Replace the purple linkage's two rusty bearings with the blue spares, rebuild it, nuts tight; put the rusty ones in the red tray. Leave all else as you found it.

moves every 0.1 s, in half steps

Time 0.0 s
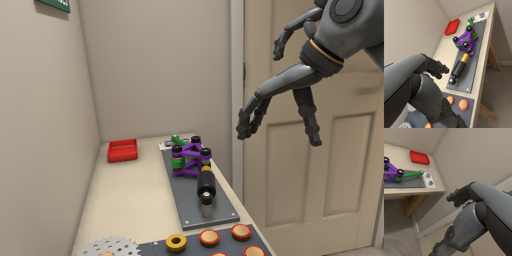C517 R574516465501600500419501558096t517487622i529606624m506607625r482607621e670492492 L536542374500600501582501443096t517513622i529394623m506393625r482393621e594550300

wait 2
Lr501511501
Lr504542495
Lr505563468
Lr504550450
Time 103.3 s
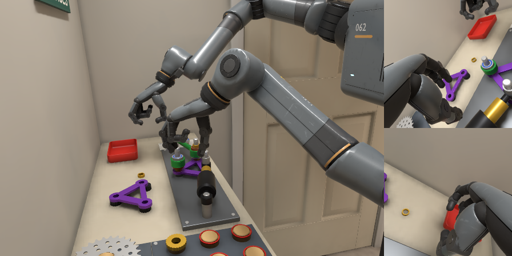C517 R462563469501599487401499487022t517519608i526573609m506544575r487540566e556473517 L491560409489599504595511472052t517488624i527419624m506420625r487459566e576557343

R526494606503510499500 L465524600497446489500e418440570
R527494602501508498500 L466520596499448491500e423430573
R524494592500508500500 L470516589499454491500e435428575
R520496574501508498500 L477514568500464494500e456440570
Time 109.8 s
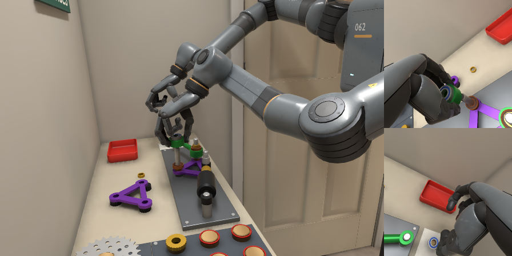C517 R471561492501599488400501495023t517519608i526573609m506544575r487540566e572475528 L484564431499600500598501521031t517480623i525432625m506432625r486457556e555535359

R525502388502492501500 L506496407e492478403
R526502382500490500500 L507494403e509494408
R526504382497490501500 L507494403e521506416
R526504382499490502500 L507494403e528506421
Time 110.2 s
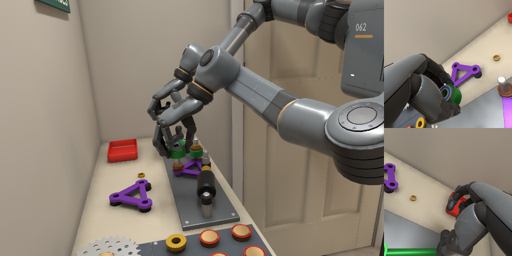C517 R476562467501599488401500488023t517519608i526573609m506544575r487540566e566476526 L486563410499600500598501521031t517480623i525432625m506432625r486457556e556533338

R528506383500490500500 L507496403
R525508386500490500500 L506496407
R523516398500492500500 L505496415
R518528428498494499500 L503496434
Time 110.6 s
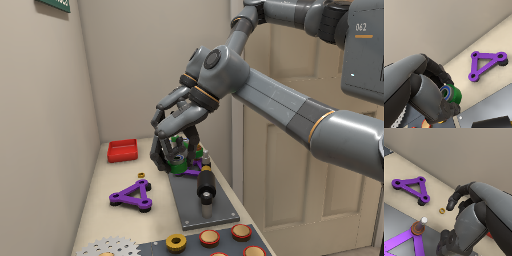C517 R482564442502599489402500481023t517519608i526573609m506544575r487540566e556479519 L487562390499600500598501521031t517480623i525432625m506432625r486457556e564534323

R509534461498496499500 L502496454
R503524486 L503496480
R501506498 L502498494499500497500
hold
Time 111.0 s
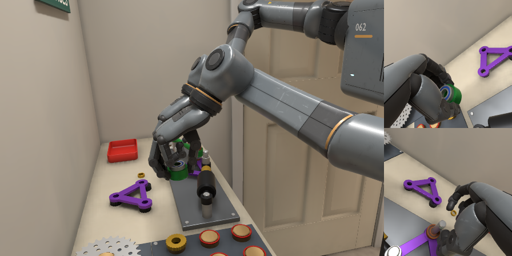C517 R484569436503599488402500479023t517519608i526573609m506544575r487540566e552482516 L488562383500600500598500521031t517480623i525432625m506432625r486457556e567534318

hold
L500500500
hold
R500512500e494502494
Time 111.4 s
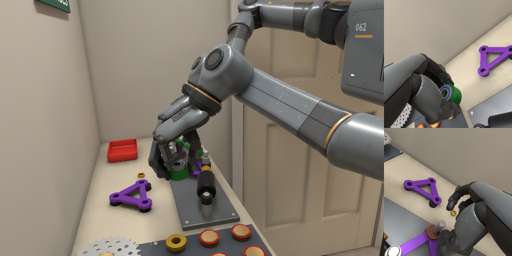C517 R484569436503599488402500479023t517519608i526573609m506544575r487540566e552482516 L488562383500600500598500521031t517480623i525432625m506432625r486457556e567534318

R500532500e490512492
R500550500
R499560502
R500556500
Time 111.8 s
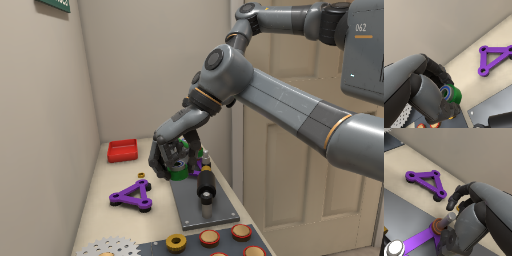C517 R484581437503599488402500479023t517519608i526573609m506544575r487540566e549487515 L488562383500600500598500521031t517480623i525432625m506432625r486457556e567534318

R500544500
R500526500
hold
hold
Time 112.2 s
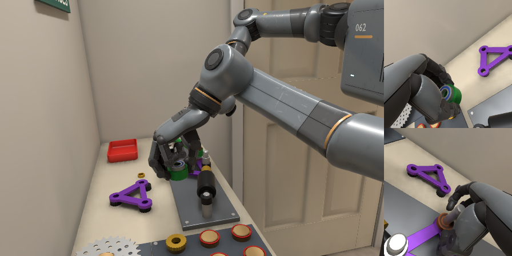C517 R484585436503599488402500479023t517519608i526573609m506544575r487540566e548492514 L488562383500600500598500521031t517480623i525432625m506432625r486457556e567534318

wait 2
Rt500505500i499495500
hold
Ri499495500
Rt500502500i499495500
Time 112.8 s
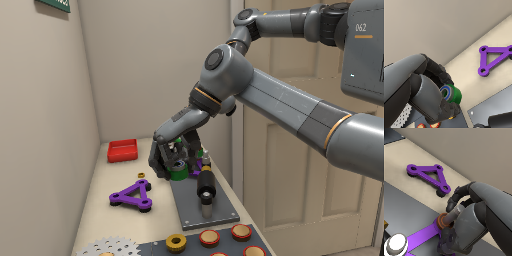C517 R484585436503599488402500479016t517523608i526568609m506544575r487540566e548492514 L488562383500600500598500521031t517480623i525432625m506432625r486457556e567534318

Rt500497500i499495500
Ri499495500
Rt501502499i500498499m500500499
Rt501504499i500498498m500500498r500500498
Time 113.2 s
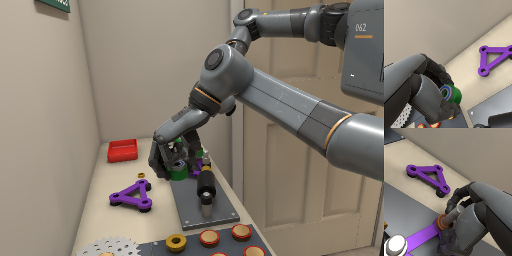C517 R483585436503599488402500479016t517522608i525564609m506544575r487540566e548492514 L488562383500600500598500521031t517480623i525432625m506432625r486457556e567534318

Rt501506499i500497498m500500497r500500497
Ri499495498m500500497
Ri499493497m500500497r500500497
Rt500505498m500500497r500500497
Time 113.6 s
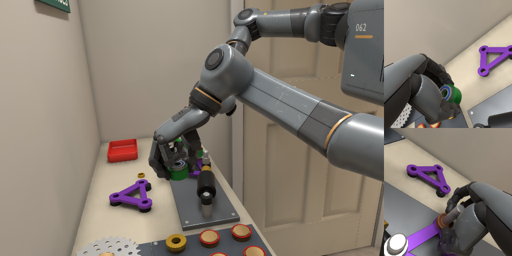C517 R484585436503599488402500479014t517524608i526566609m506544571r487541563e548492514 L488562383500600500598500521031t517480623i525432625m506432625r486457556e567534318

R500502500i499492497m500500497
Rt500506497i499491496m500500497r500501498
hold
R500492500t501507497i499490495m500500497r500501498
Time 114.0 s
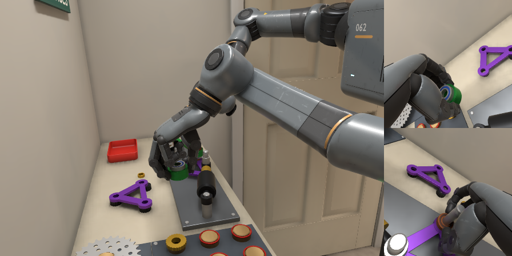C517 R484585436503599488402500479014t516524608i526566609m506544567r487541560e548492514 L488562383500600500598500521031t517480623i525432625m506432625r486457556e567534318

R500472500
R500456500t502508497i499489495m500501498r500501498e506468502
R500452500
R500452500
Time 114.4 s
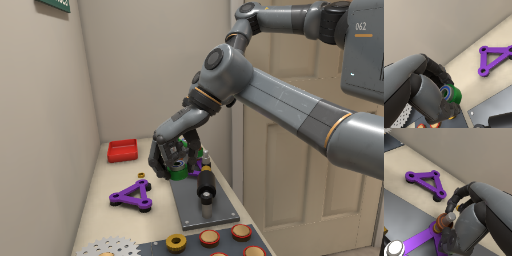C517 R484577436503599488402500479014t516524609i526565609m506545565r487542558e550486515 L488561383500600500598500521031t517480623i525432625m506432625r486457556e567534318

R502454501
R500454500t502509496i499490495m500500499r500500499
R500456500
R478460522500516500500
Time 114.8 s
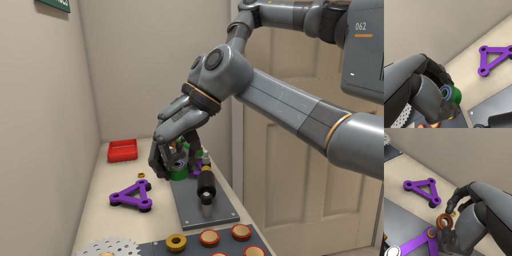C517 R483567437503599488402500479014t516524609i526565609m506545564r486543557e552481517 L488562383500600500598500521031t517480623i525432625m506432625r486457556e567534318

R437468563498546499500e504486499
R412478589496564499500e496492492
R414492587494564500500e491500491
R418498580495560503500
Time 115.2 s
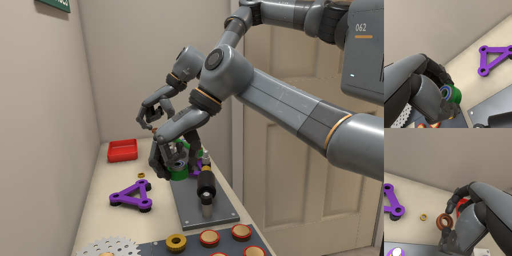C517 R467563453498599485402501520014t516524609i526565609m506545564r486542557e552479515 L488562383500600500598500521031t517480623i525432625m506432625r486457556e567534318

R424500576497556501500
R424500576497556501500
R422500575497558503500
R422500575499558504500e463518458
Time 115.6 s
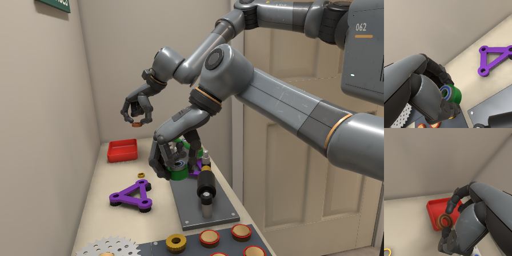C517 R449562469490598484419501559014t516524609i526565609m506545564r486542557e546483510 L488562383500600500598500521031t517480623i525432625m506432625r486457556e567534318

R424502576499558504500e458520448
R422504575499556504500e458532442
R425510574501554504500e454544428
R441530558501544504500
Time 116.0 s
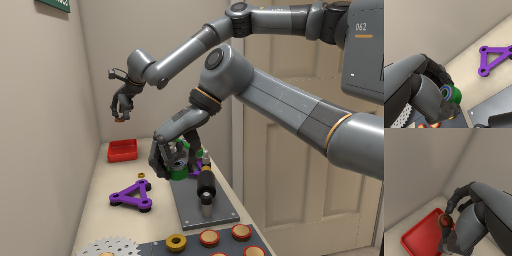C517 R432563486482598489451501587014t516524609i526565609m506545564r486542557e537489497 L488562383500600500598500521031t517480623i525432625m506432625r486457556e567534318

R466566533501526503500
R485582512501512503500
R497574503
R500548500
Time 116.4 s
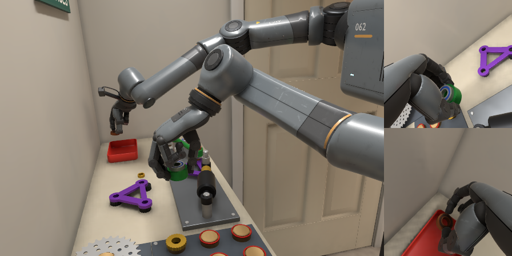C517 R427578490480598491463501593014t516524609i526565609m506545564r486542557e533503486 L488562383500600500598500521031t517480623i525432625m506432625r486457556e567534318

R502522501
hold
hold
hold
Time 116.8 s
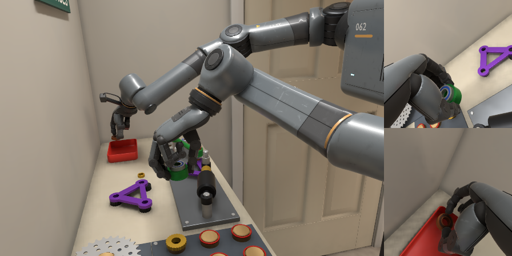C517 R427581490479597491462500593014t516524609i526565609m506545564r486542557e533505486 L488562383500600500598500521031t517480623i525432625m506432625r486457556e567534318

R500518500
R500538500
R501548498
R498544499
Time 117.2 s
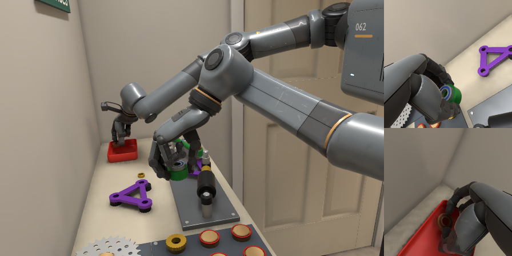C517 R428589491479597491462500593014t516524609i526565609m506545564r486542557e533510482 L488562383500600500598500521031t517480623i525432625m506432625r486457556e567534318

R500534500
R500522500t503509496i499490496
R502510501
Lt505454480
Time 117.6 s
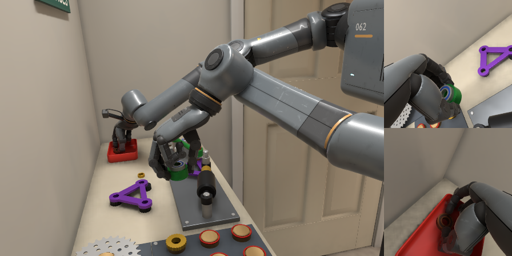C517 R428593490479597492462500593014t517525608i526566610m506545564r486542557e534516477 L488562383500600500598500521031t517480623i525432625m506432625r486457556e567534318

R500500500
hold
hold
R500498500t501506497i499492496
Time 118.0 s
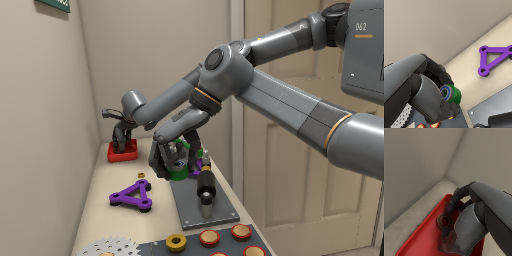C517 R428593490479597492462500593014t517525608i526566610m506545564r486542557e534516477 L488562383500600500598500521031t517480623i525432625m506432625r486457556e567534318

Rt501502499i500497499
R500496500t500499500i500501500
R500490500t500498500
R500464500t500497500i500503500e495458528
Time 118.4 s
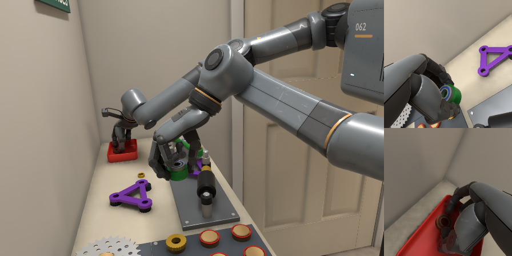C517 R427592490479597491462500593016t517523608i526567610m506545564r486542557e533515478 L488562383500600500598500521031t517480623i525432625m506432625r486457556e567534318

R502434501t500495500i501507500m500499504r500499503
R504406501i501507499m500499507r500498506
R502392501i500504499m500499507r500498507
R502414501m500500506r500499505
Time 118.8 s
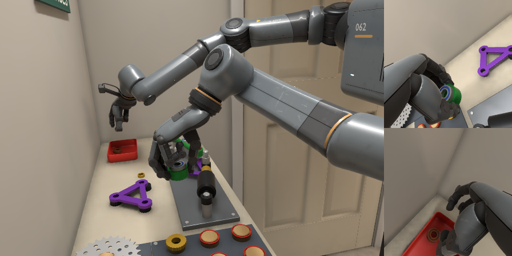C517 R427571491479597492463500593023t517519608i526573609m506544571r487540563e533500488 L488562383500600500598500521031t517480623i525432625m506432625r486457556e567534318

R506450500501496498500m500500504r500500504
R532474506501484498500m500500503e525454557
R560482516501470498500e546440591 Le499496497
R577486521501464496500
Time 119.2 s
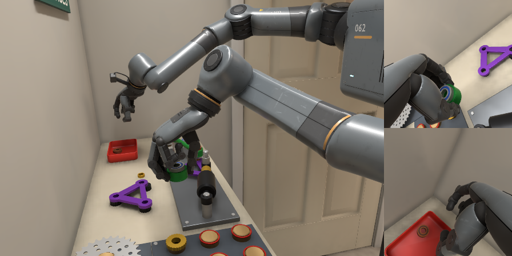C517 R436566492482598490449499586023t517519608i526573609m506544574r487540566e539489501 L487562383500600500598500521031t517480623i525432625m506432625r486457556e567534318

R580484518501462496500
R583488517501460496500
R595494519502452494500
R609500521502446494500
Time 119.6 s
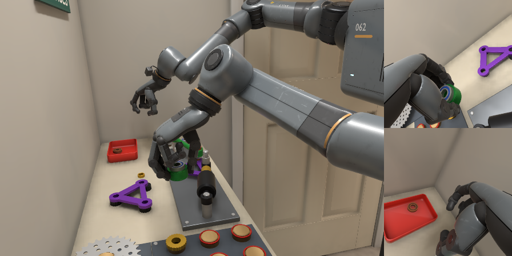C517 R456563497488598487423499564023t517519608i526573609m506544575r487540566e556482520 L488562383500600500598500521031t517480623i525432625m506432625r486457556e567534318

R616502526504444495500
R618504526506442496500
R614512523505442497500
R601530521503450497500
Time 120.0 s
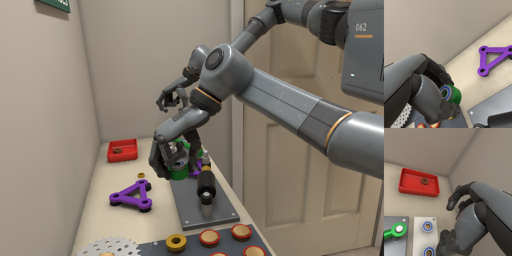C517 R481565502496599488404499527023t517519608i526573609m506544575r487540566e580478533 L488562383500600500598500521031t517480623i525432625m506432625r486457556e567534318

R561566514503468499500
R523594508501486498500
R506588502e462520494
R500564500
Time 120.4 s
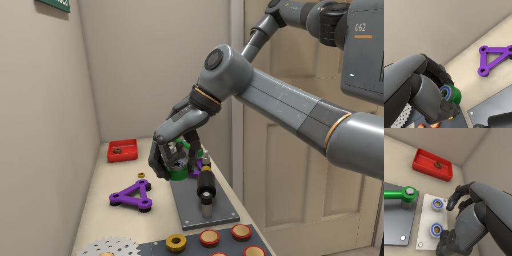C517 R487582504498599488401500517023t517519608i526573609m506544575r487540566e581481534 L488562383500600500598500521031t517480623i525432625m506432625r486457556e567534318

R500528500
R504506499
R503498499
hold
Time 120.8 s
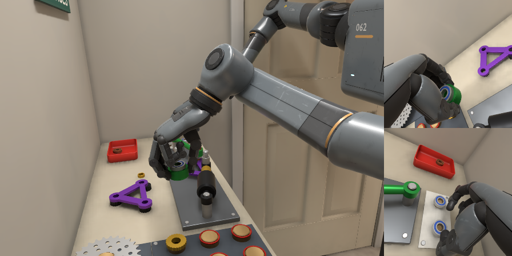C517 R487584503498599488401500517023t517519608i526573609m506544575r487540566e579483533 L488562383500600500598500521031t517480623i525432625m506432625r486457556e567534318

R499504502
R501518503
R504532501
R504534501
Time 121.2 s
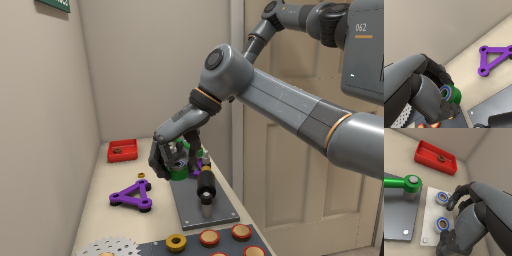C517 R487589504498599488401500517023t517519608i526573609m506544575r487540566e577484533 L488562383500600500598500521031t517480623i525432625m506432625r486457556e567534318

R502526501
R500514500
R502504501 Lt507454481
hold
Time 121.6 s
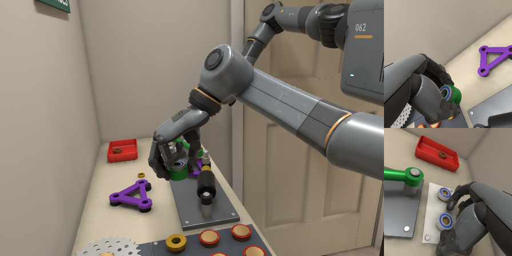C517 R488592504498599488401500517023t517519608i526573609m506544575r487540566e576487533 L488562383500600500598500521031t517480623i525432625m506432625r486457556e567534318

hold
Rt500504500i500496500
Rt500506500i499495500
Ri499495500
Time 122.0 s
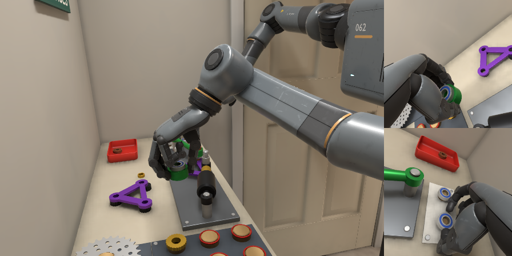C517 R488592504498599488401500517017t517523608i526569609m506544575r487540566e576486533 L488562383500600500598500521032t517480623i525432625m506432625r486457556e567534318

Ri499495500
Ri499495500
Rt500497499i500499499
R500500500t501501498i500497498m500500499r500500499
Rt501504498i500495498
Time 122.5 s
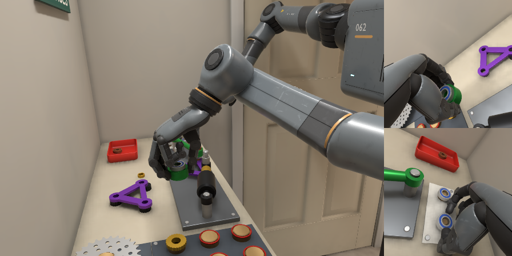C517 R488592504498599488401500517015t517523607i526566608m506544574r487540566e576486533 L488562383500600500598500521032t517480623i525432625m506432625r486457556e567534318

Rm500500498r500500498
Rt500505499i499494498m500500498r500500498
Rm500500497r500500498
R500494500t500505498i499493497m500500497r500500498
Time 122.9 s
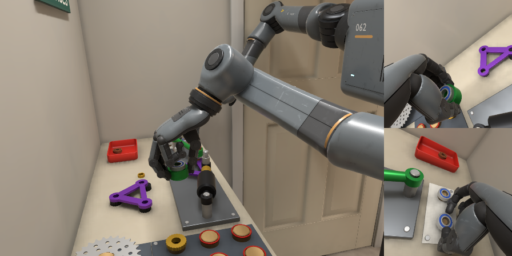C517 R488592504498599488401500517014t517524608i526566609m506544572r487540564e576486533 L488562383500600500598500521032t517480623i525432625m506432625r486457556e567534318

R500468500t501506498i500492497m500500497r500501498
R500436500t501507497i499491496r500501498
R502408501t501508497i499490496m500500498r500501498
R503400499
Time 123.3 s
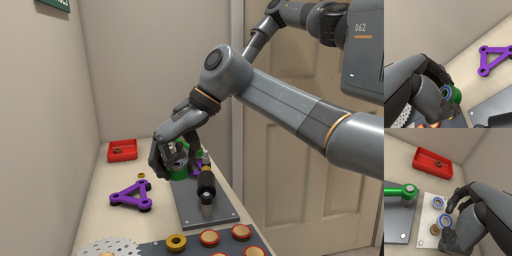C517 R487579504498599488402500517014t516525608i526566609m506544569r487542561e582481534 L488562383500600500598500521032t517480623i525432625m506432625r486457556e567534318

R505432497t502509496i499489495m500500498r500500498
R501466477500496500500t502510496i499488495
R491480400500484500500t503511496i499488494
R485482331500472500500i499487494m500501499r500500499e427496478
